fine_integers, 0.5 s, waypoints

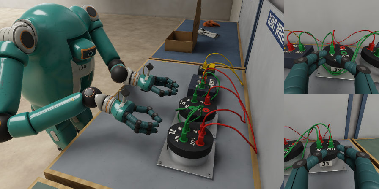R 579 -316 120, 98 -7 -19, -6 -100 2, 24, tips 0 -20 144, 12 21 146, -12 21 146. L 589 -80 117, 98 6 -19, 6 -100 -3, 22, tips 0 18 144, 12 -20 146, -12 -23 147. Base. Camera 719 -854 539, -28 82 -49, 95 32 -1
57888,-31602,12004,23764,-532,19664,2387,0,-1995,14416,1152,2073,14641,-1151,2131,14633,58892,-8009,11706,-23823,-432,-19594,2249,0,1839,14356,1151,-1955,14587,-1152,-2286,14661,0,0,0

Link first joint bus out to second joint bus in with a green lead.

50359,-38511,14660,23772,-539,19656,2769,0,-2289,14558,1152,2161,14637,-1152,2161,14569,51006,-2131,14539,-23793,-463,-19575,2784,0,2269,14545,1151,-2154,14688,-1151,-2245,14603,5,-3,1
